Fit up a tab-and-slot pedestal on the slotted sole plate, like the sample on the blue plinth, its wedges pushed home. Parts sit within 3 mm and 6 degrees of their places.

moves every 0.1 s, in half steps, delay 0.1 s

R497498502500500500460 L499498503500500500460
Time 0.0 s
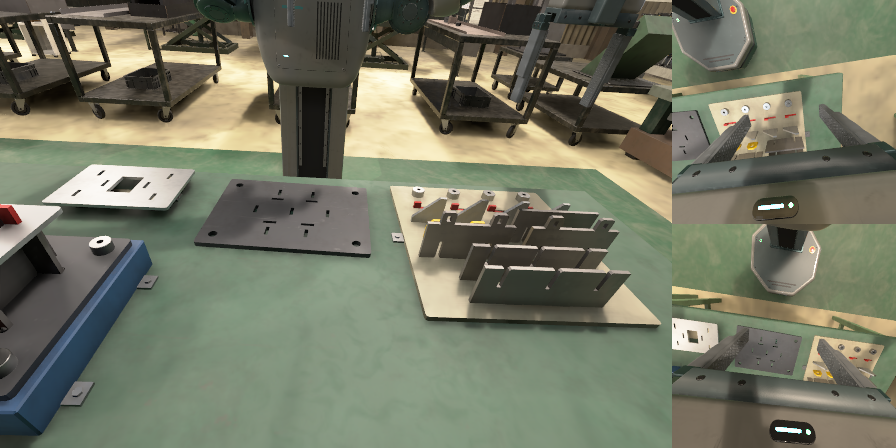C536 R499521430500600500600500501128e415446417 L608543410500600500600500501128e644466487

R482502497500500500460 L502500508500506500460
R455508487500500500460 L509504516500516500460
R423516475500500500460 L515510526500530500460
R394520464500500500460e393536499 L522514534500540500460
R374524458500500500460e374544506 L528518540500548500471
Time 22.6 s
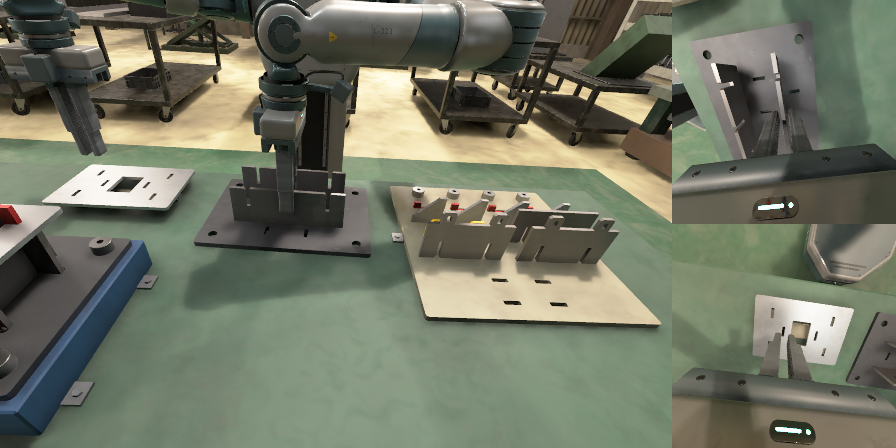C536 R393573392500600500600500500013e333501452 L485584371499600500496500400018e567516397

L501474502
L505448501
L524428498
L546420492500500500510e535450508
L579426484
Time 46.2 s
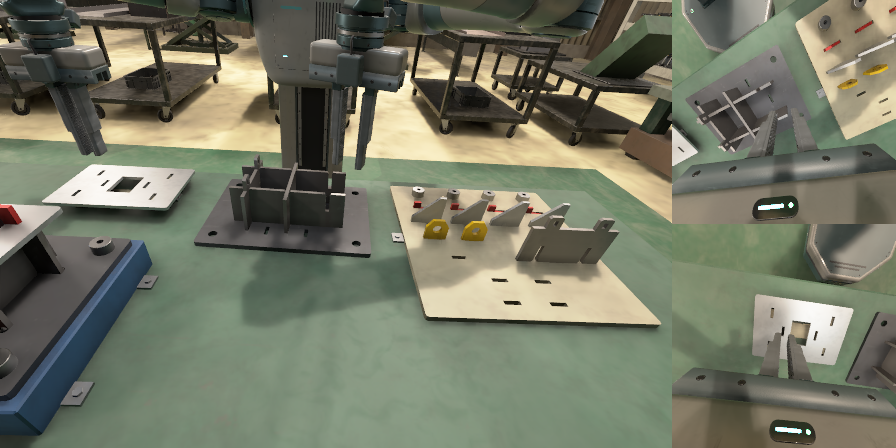C536 R393573392500600500600500500013e333501452 L516564374499600500591500458028e595503406

L641486469499552498500e590502552
L642486471500554500500e584502553
L642486471499554498500e577502553
L641486469499554498500e568502550
L641484469499552498500e564502551
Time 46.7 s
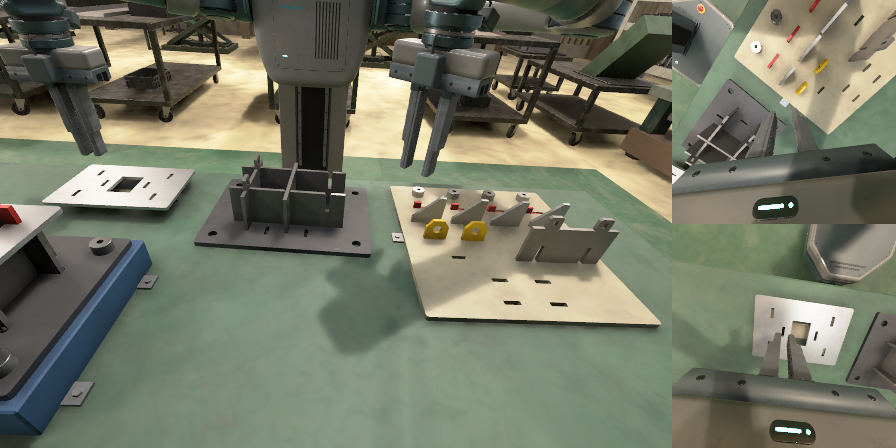C536 R393573392500600500600500500013e333501452 L543561367499600500570500429028e612503417

L641484469500552500500e559502549
L641486469500552500500
L642486471499554498500
L640486470499554498500
L640486470499554498500
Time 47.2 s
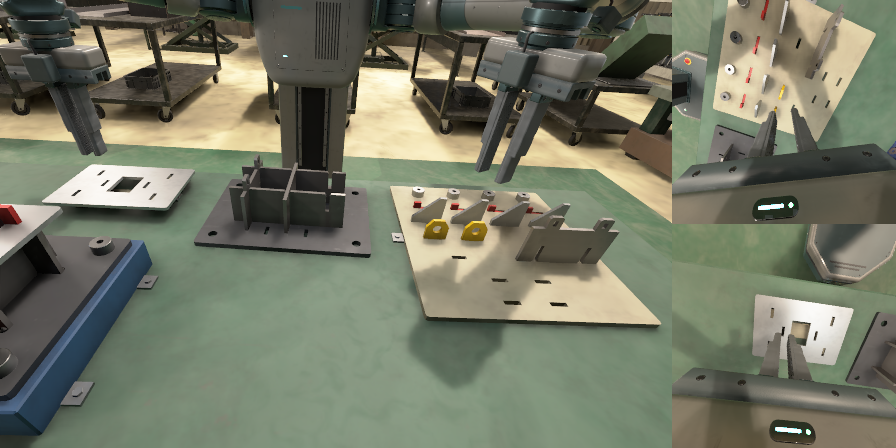C536 R393573392500600500600500500013e333501452 L570559360499600500541500409028e623503427

L640492470499552498500
L640504470499552498500e524504525
L627532473499548498500e519512521
L610568478499542498500
L581598483499532498500
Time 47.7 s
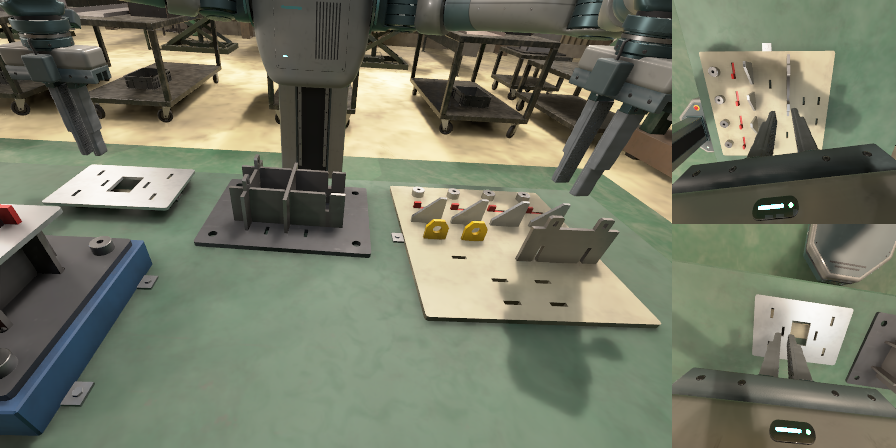C536 R393573392500600500600500500013e333501452 L596562354499600500509500400028e628505432

L549618493
L524614498
L509596499
L501568502
hold
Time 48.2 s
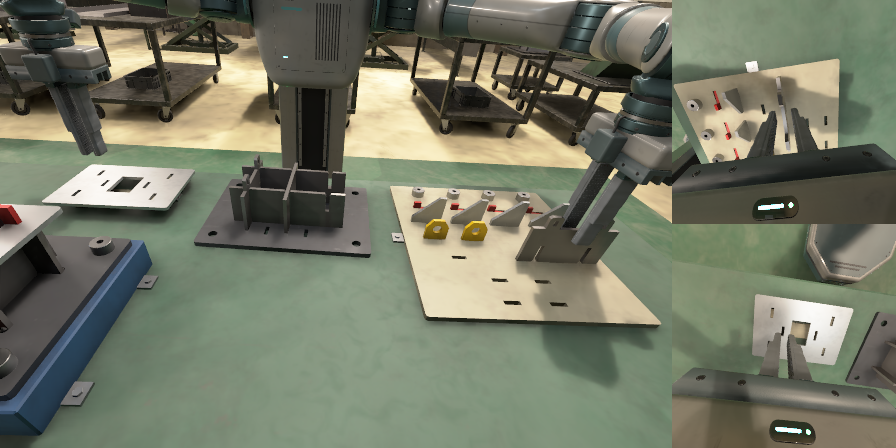C536 R393573392500600500600500500013e333502452 L602582353500600500501500400028e630514433

L499516503
hold
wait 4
L498498501
L497498502
hold
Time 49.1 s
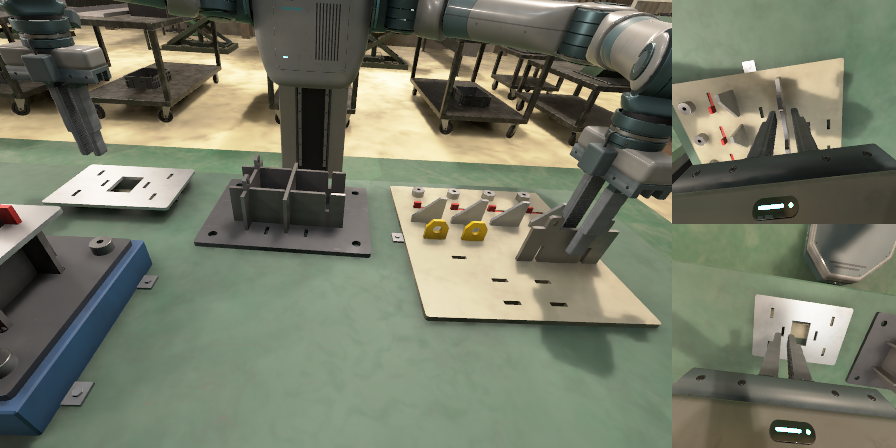C536 R393573392500600500600500500013e333502452 L602584353500600500501500400028e630515433

hold
hold
hold
L498498501500500500472
hold
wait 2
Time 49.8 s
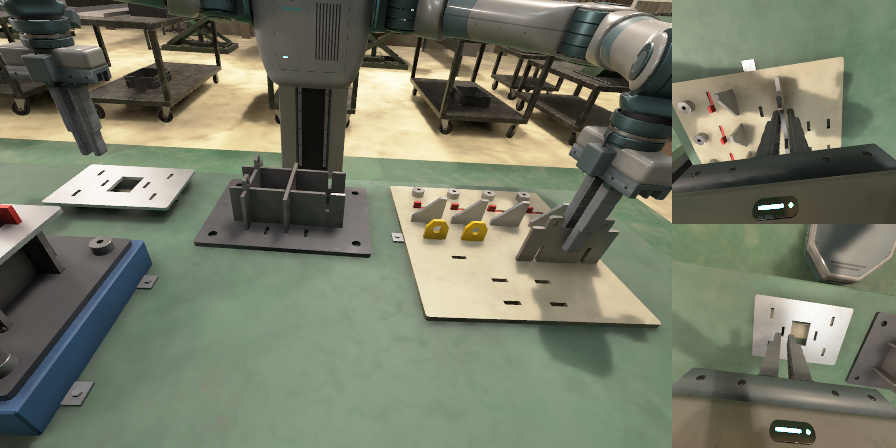C536 R393573392500600500600500500013e333502452 L602584353500600500501500400006e630515433

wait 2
L499484503
L499462503e497478495
L482438506500492500500
L453422515498480501500
L423424523500466500500
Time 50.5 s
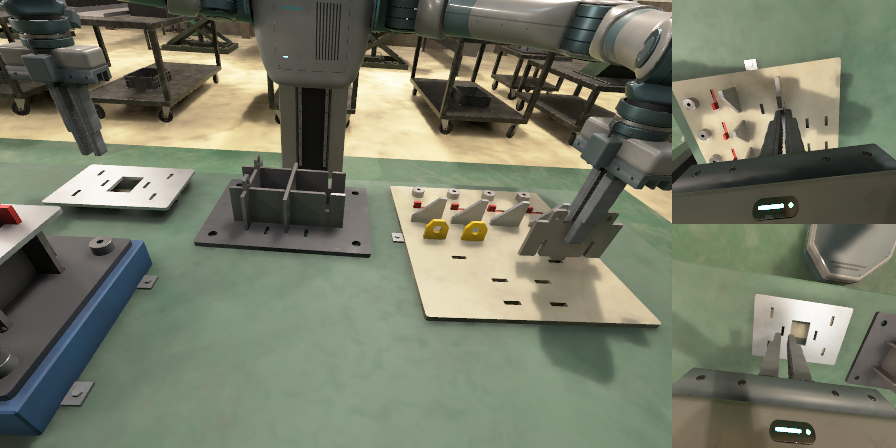C536 R394573392500600500600500500013e333501452 L600578353500600500504500400006e630512433

L401436529500458500500
L391448531500452500500
L386462534500450500500
L386468534500448500500e470482469
L384474535501448502500
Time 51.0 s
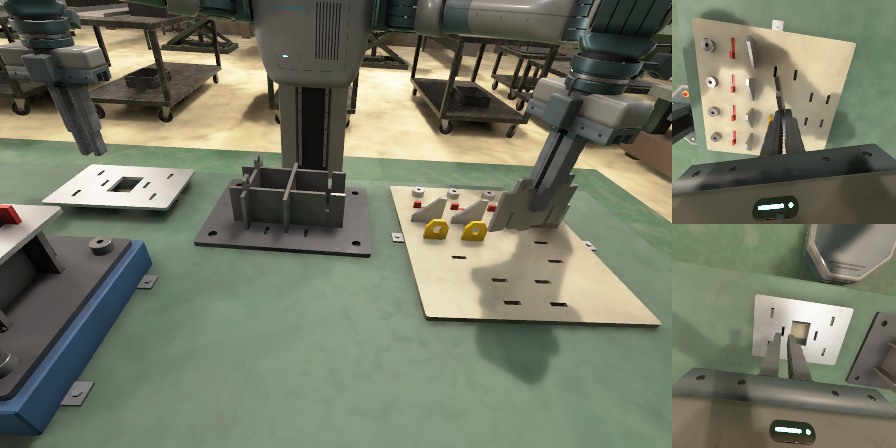C536 R393573392500600500600500500013e333501452 L579569359500600500535500406006e626509430

L384476535501448502500
L384478535501448502500
L384478535500448500500
L384480535500448500500
L384478535500448500500
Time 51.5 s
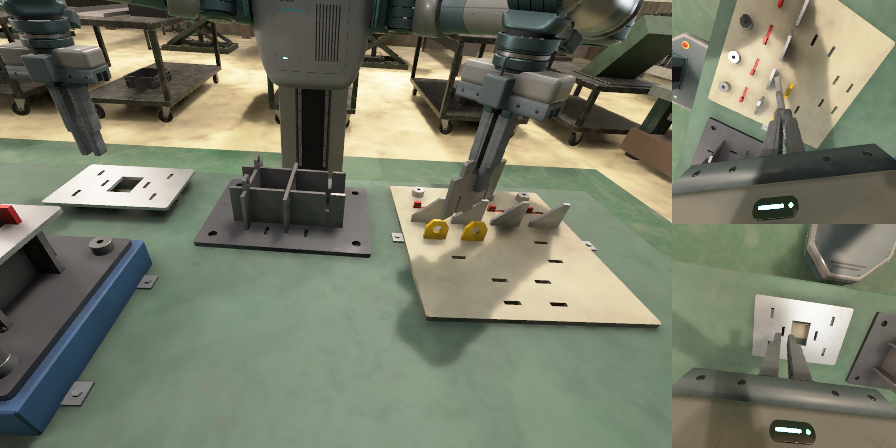C536 R393573392500600500600500500013e333502452 L557565365500600500565500424006e619506423

L384480535500448500500e442484452
L384478535500450500500e437482451
L386480534500450500500e435484452
L386480534500448500500e431484452
L386482534499448503500e427482454
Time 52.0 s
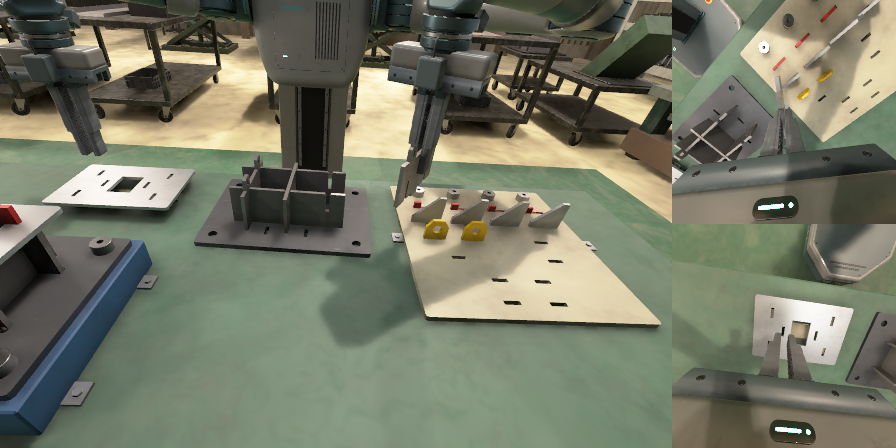C536 R393573392500600500600500500013e333501452 L534562371501600500587499450006e607503413

L384482535499448503500
L385486537501448502500
L388490535500450500500
L396496532500452500500
L412506528500460500500
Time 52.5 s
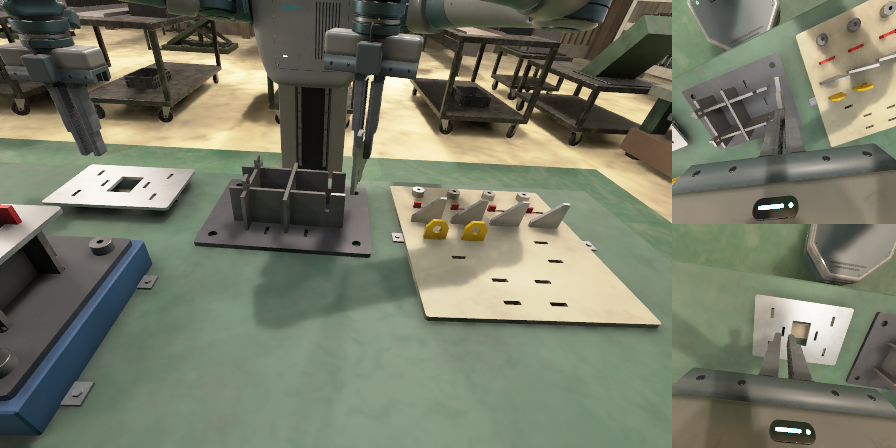C536 R393573392500600500600500500013e333501452 L512560378501600500598499483006e592500405

L436518521500470500500
L461522513
L482516508499490503500
L493506504
hold
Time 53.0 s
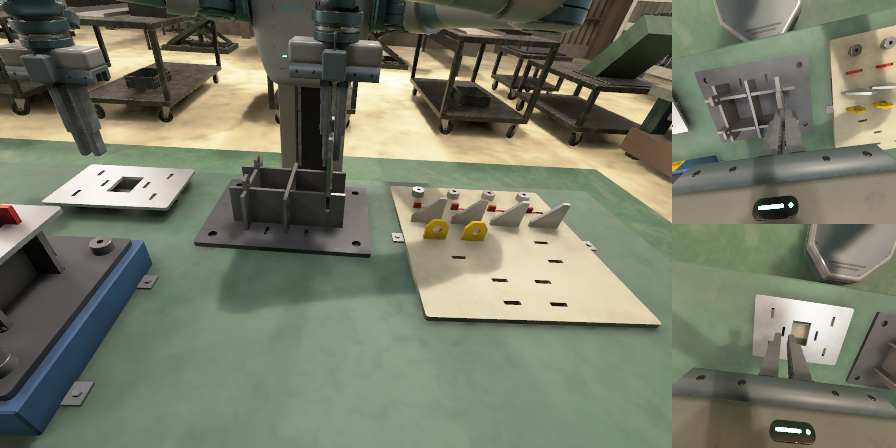C536 R393573392500600500600500500013e333501452 L503564380500600500600500496006e585502402

L501496502500500500500
hold
hold
L502502503
L502510503
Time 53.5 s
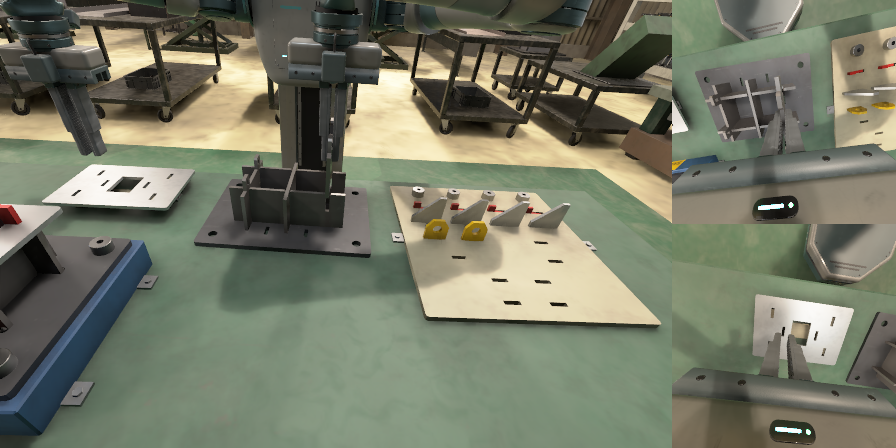C536 R393573392500600500600500500013e333501452 L503564380500600500600500496006e585502402

L502522503
L502528503
L504532502
L504534502
L502536503e499522498
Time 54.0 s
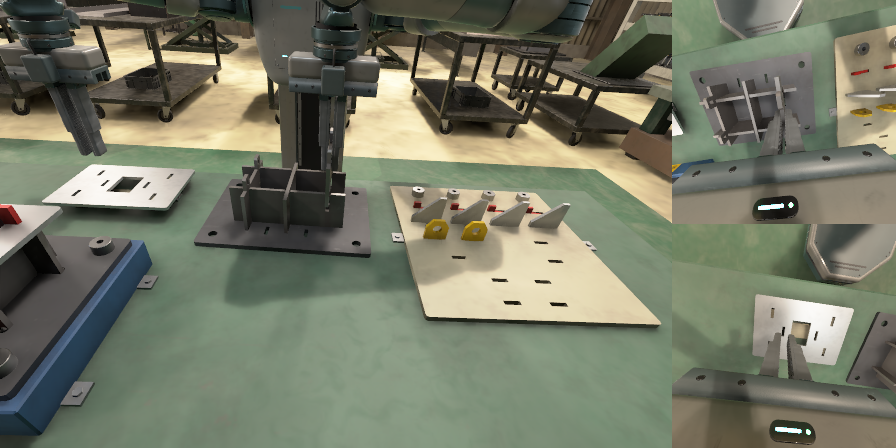C536 R393573392500600500600500500013e333501452 L503570380500600500600500496006e585505402

L502534503e499520498
L501532502e497518499
L501532502e499520498
L502534503499500503500e503526501
L501530502500500504500e504522502
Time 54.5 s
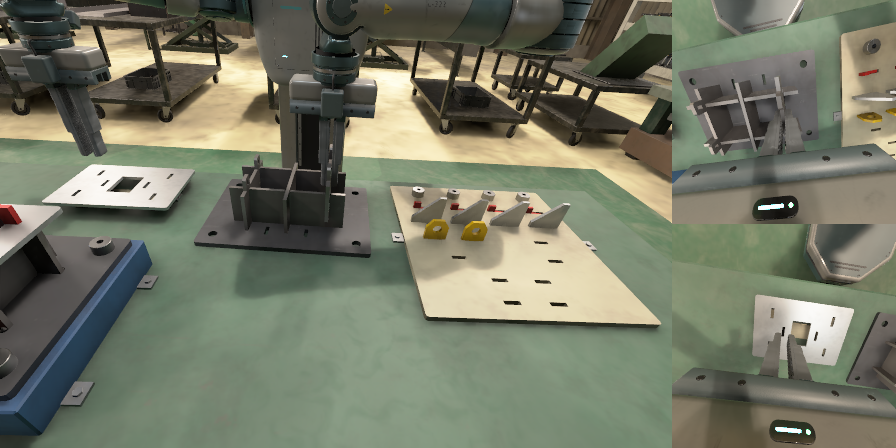C536 R393573392500600500600500500013e333501452 L503578380500600500600500496006e585509402

L502526503
L502520503500500504500
L501512502
L501506502
L501502502499500498500
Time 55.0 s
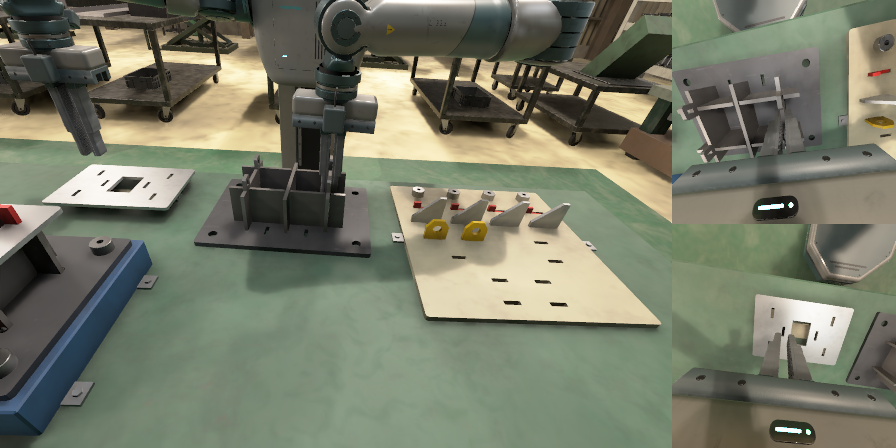C536 R393573392500600500600500500013e333501452 L503582380498600500600502496006e587512402

hold
L501500502500500496500
L501500502499500494500
L501500502499500491500
L503502501
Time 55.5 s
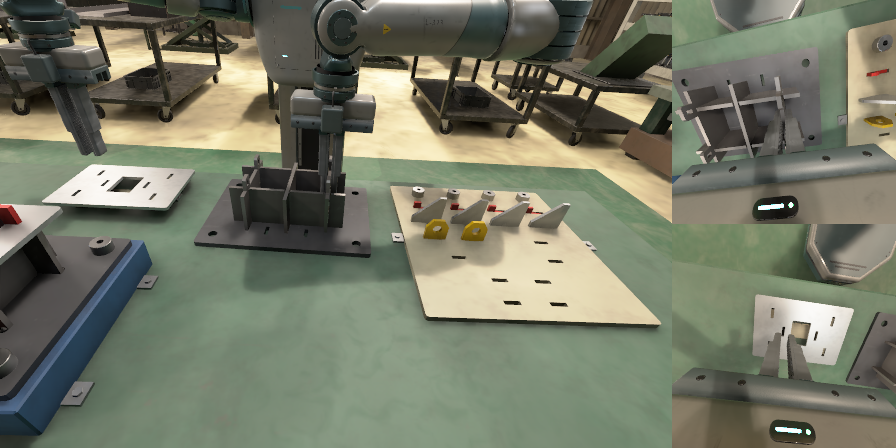C536 R393573392500600500600500500013e333501452 L503583380501600500600499496006e585512402

hold
L501498502500500500500
L502500503499500503500
L502502503500500504500
L501502502
L501502502498500501500
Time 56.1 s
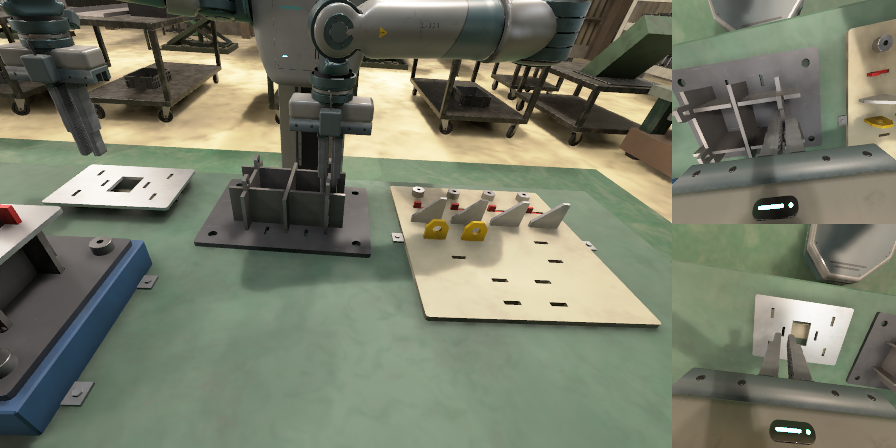C536 R393573392500600500600500500013e333501452 L503584380500600500600500496006e585513402

hold
hold
L501498502500500500500
hold
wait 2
L502500503500500500512
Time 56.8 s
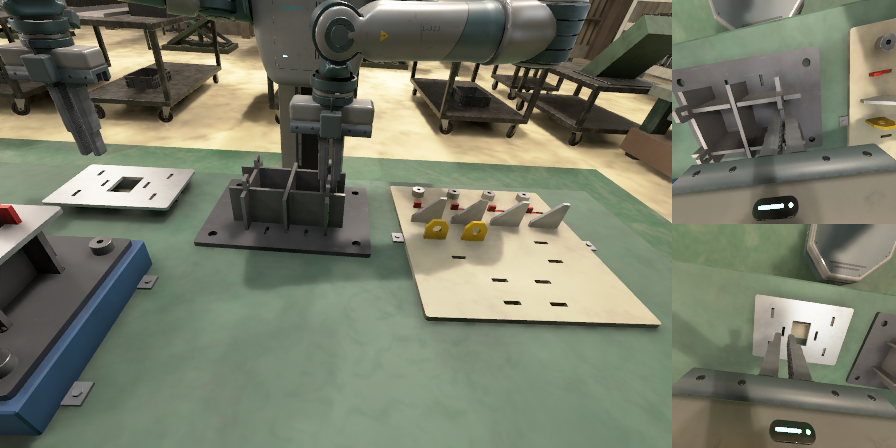C536 R393573392500600500600500500013e333501452 L503584380500600500600500496006e585513402

hold
hold
hold
L503484501
L503458501
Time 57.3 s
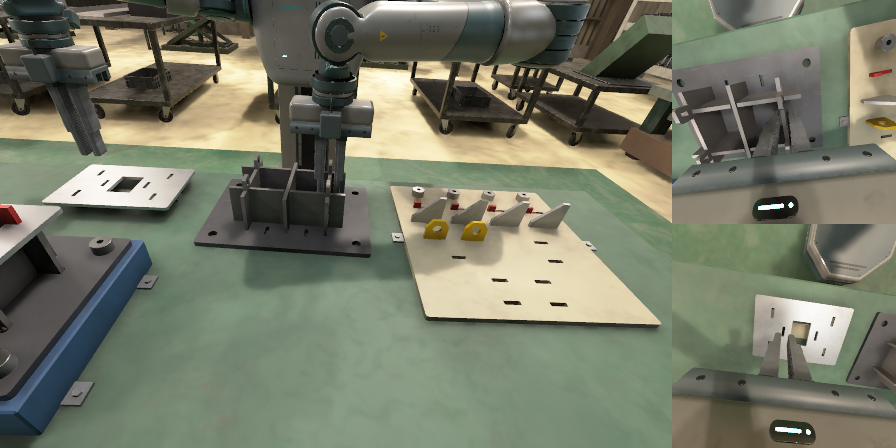C536 R393573392500600500600500500013e333501452 L503584380501600500600499496018e585513402

L503426501500502500500
L505400501500504500500
L514396504500510500510
L526410501500522500500
L539438500500532500500e530462515
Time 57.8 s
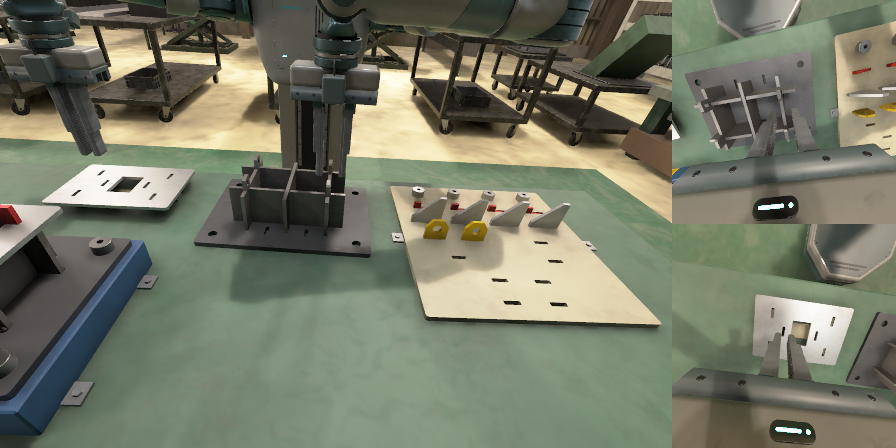C536 R393573392500600500600500500013e333501452 L504568380500600500600500492028e586504402

L550466499500542500500e538484517
L556488500500546500500e547496521
L558502501500550500500
L560510500500550500500
L559512498500552500500
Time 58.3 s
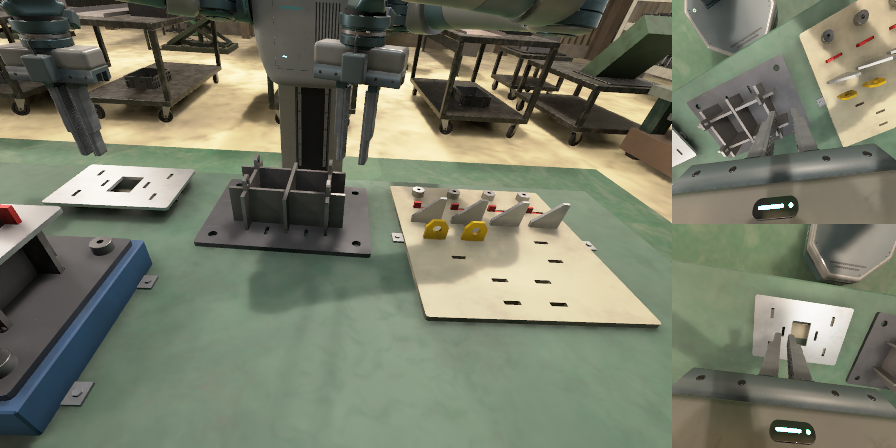C536 R393573392500600500600500500013e333501452 L514565380500600500593500462028e595503406

L559514498500552500500
L560514500500552500500
L560514500500550500500
L560516500500550500500
L559516498500550500500
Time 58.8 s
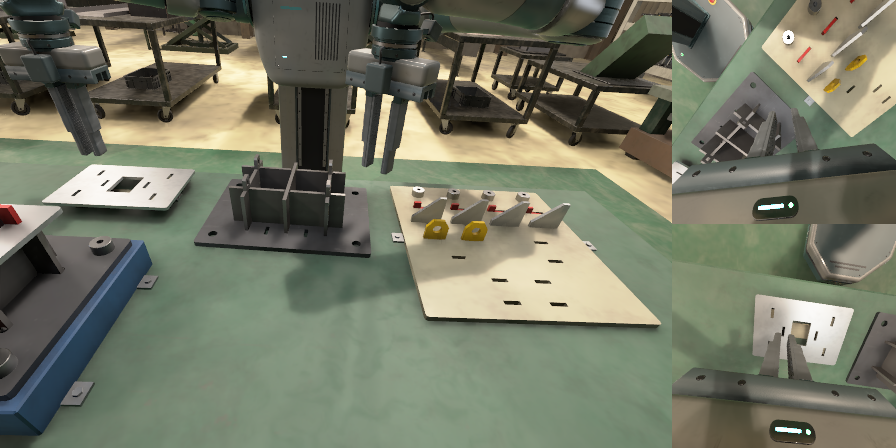C536 R393573392500600500600500500013e333501452 L526568379500600500574500433028e604506411

L559516498500550500500
L560514500500552500500
L560514500500552500500
L560514500500552500500e538506529
L559514498500550500500
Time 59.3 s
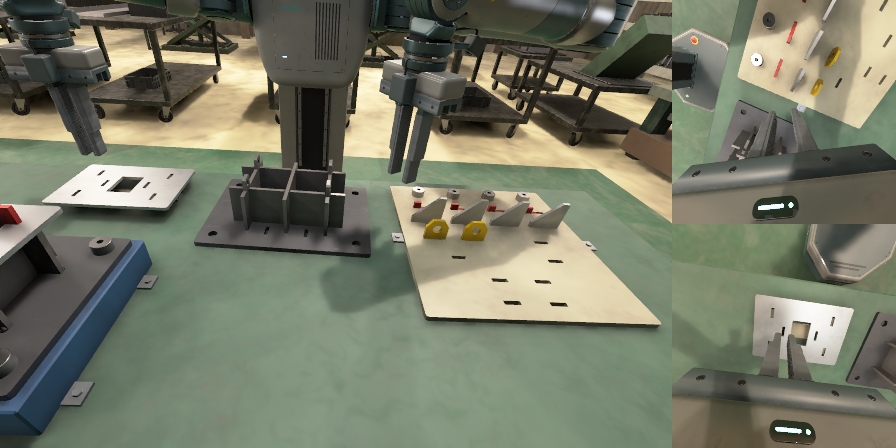C536 R393573392500600500600500500013e333501452 L537571378500600500547500412028e613509417

L559516498499550498500
L560516500499550498500
L558522501500550500500
L556530500500548500500
L547544501500542500500
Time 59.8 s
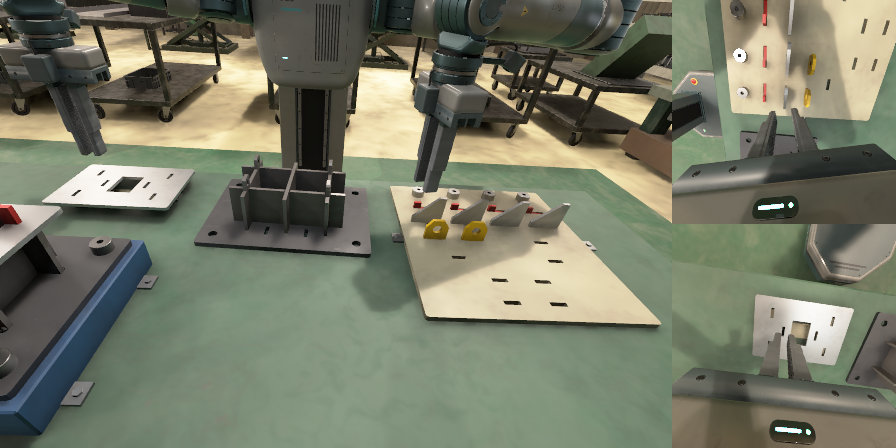C536 R393573392500600500600500500013e333502452 L548575378500600500515500401028e620511423

L537564500500532500500
L523576500500520500500
L514574501
L505558501
hold
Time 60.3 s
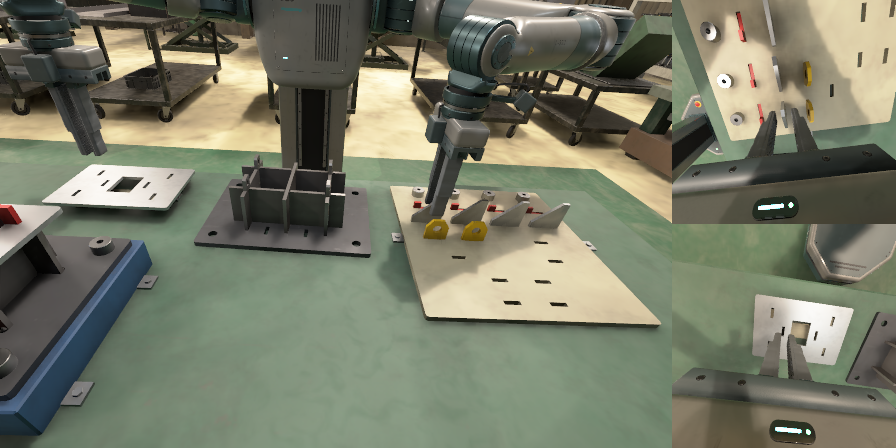C536 R393573392500600500600500500013e333502452 L553588378500600501500501400028e623518426

hold
hold
hold
L501500502
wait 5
L501500502500500500472
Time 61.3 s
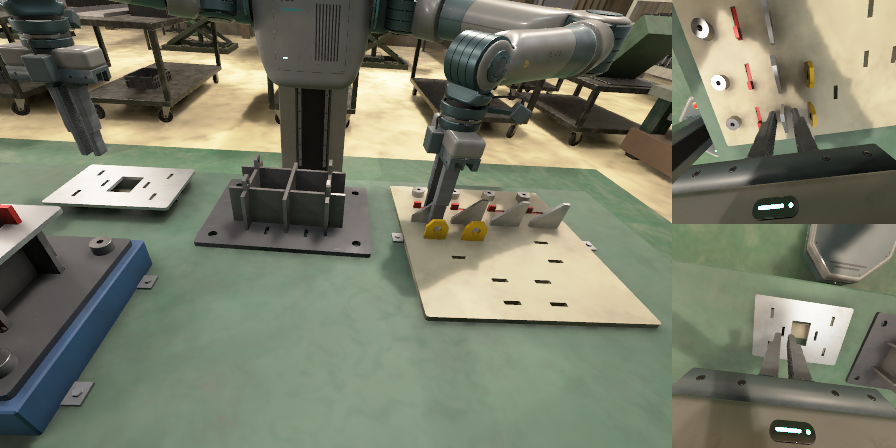C536 R393573392500600500600500500013e333502452 L553590378500600500500500400028e623519426

hold
hold
L501498502
L501482502
L499454503500502500500
L491416505498506501500
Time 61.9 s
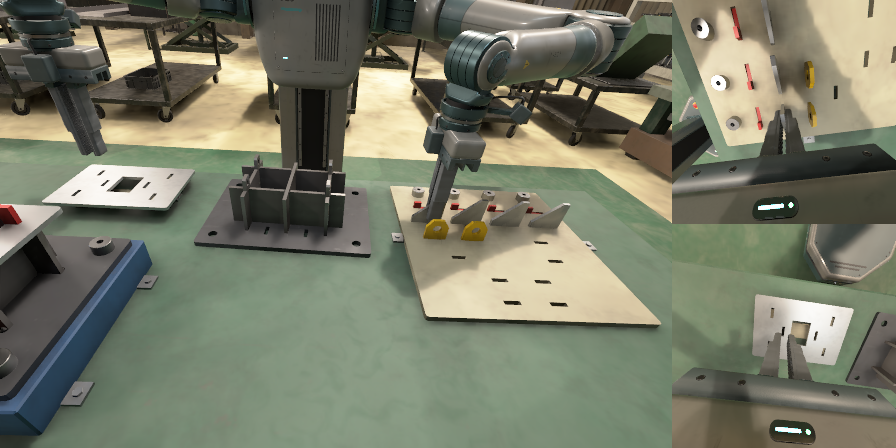C536 R393573392500600500600500500013e333502452 L553589378500600500500500400006e623518426

L477384509498514501500
L459372512498526501500
L440378516501538502500
L427400521501546502500e455446462
L417424525501550502500
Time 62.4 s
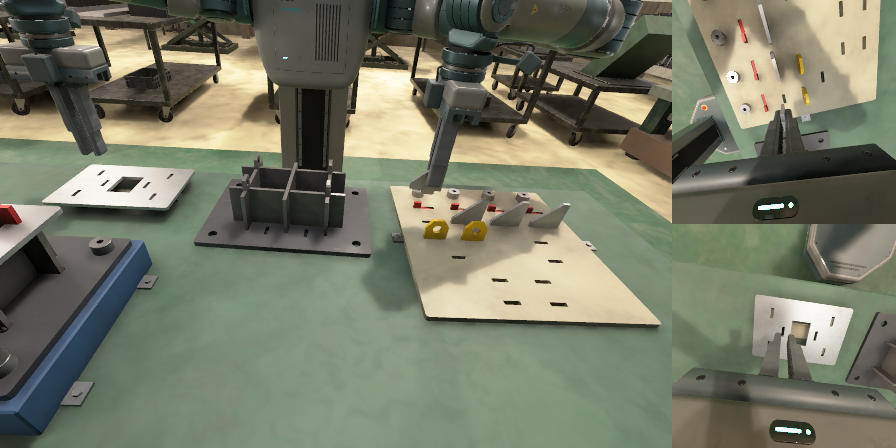C536 R393573392500600500600500500013e333502452 L547569379499600500486500401006e619508422

L416446526499552503500
L413460525499554503500
L413470525499554503500
L413478525500554504500
L413482525499554505500
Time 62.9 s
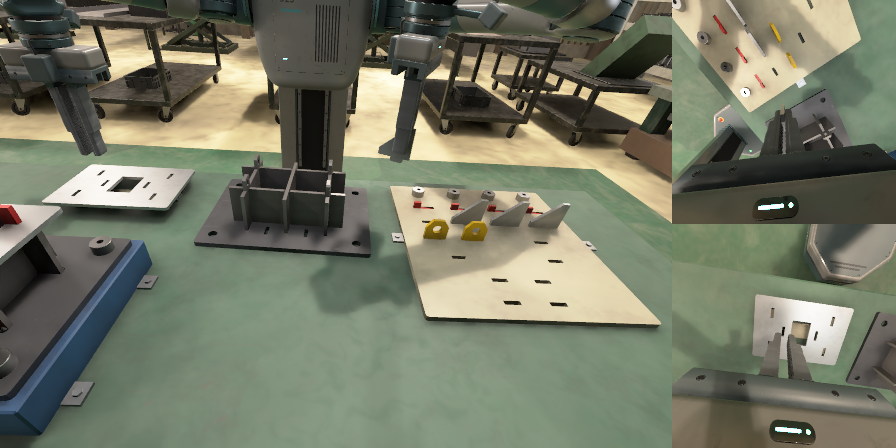C536 R393573392500600500600500500013e333502452 L530559384498600500452499412006e608503414

L413484525499552505500
L413482525498552504500
L413482525498554504500
L413482525498554504500e431490464
L415482524498554504500e430488467
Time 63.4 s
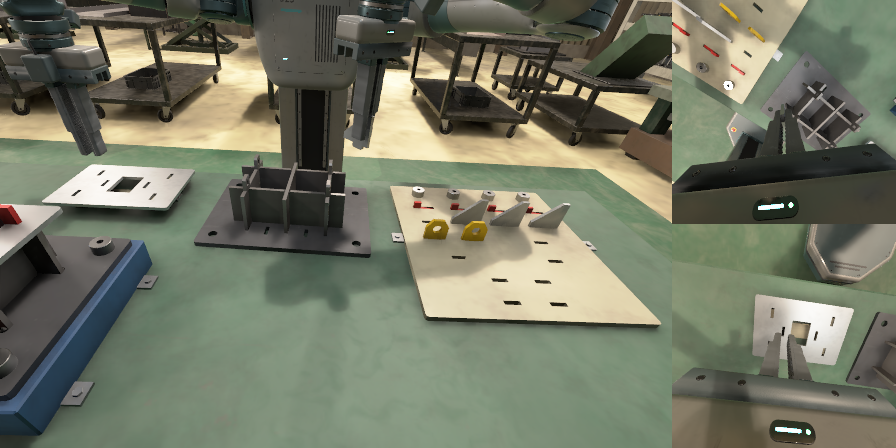C536 R393573392500600500600500500013e333502452 L513556388496600500424497435006e596502407

L415484524498552504500
L416486526498552504500
L416490526496552505500
L413496525496554505500
L413512525496554505500
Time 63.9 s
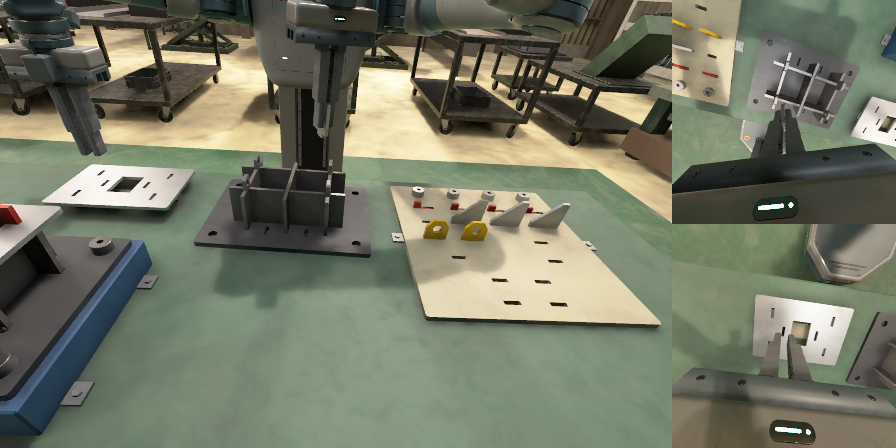C536 R393573392500600500600500500013e333502452 L496554393494600501406494465006e581501401

L413532525496554505500
L422562524498548504500
L433594520498542504500
Re501500497 L453618515497530502500e461576488
L471628510497518502500e481582495
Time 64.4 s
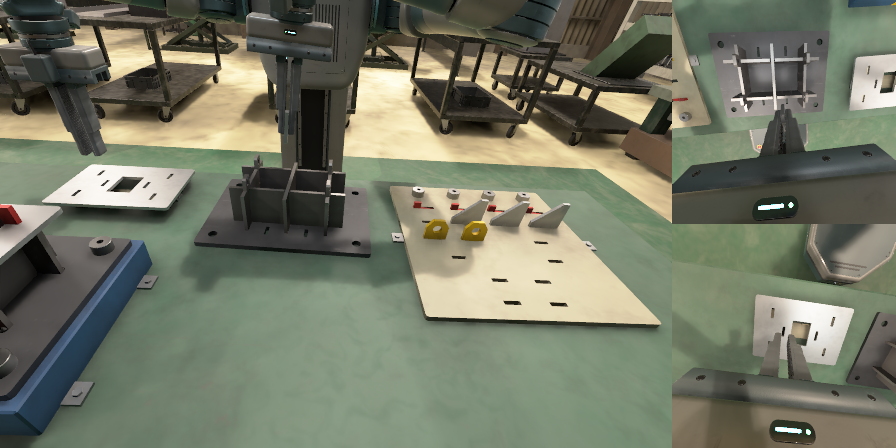C536 R393573392500600500600500500013e333502452 L480564397492600501400492498006e569510397

L488620507e493572500
L496600505499504503500
L500570504
L502538503
L502516503500500500500
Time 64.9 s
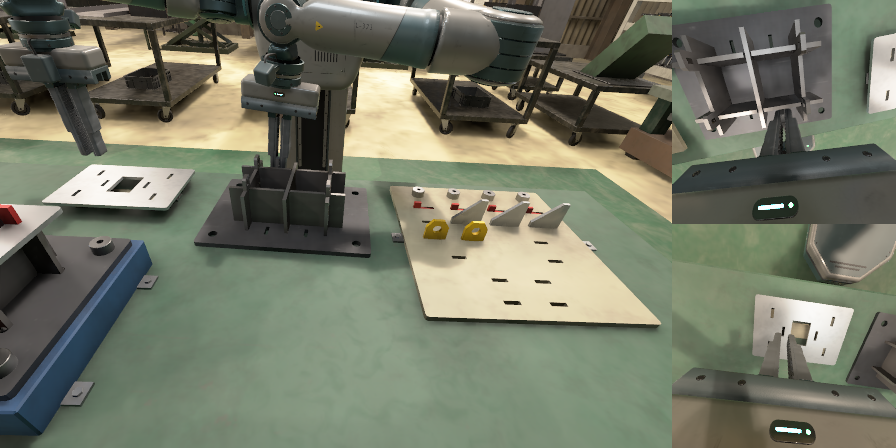C536 R393573392500600500600500500013e333502452 L477585397491600501400491504006e568521397

hold
hold
hold
L501504497
L501510495
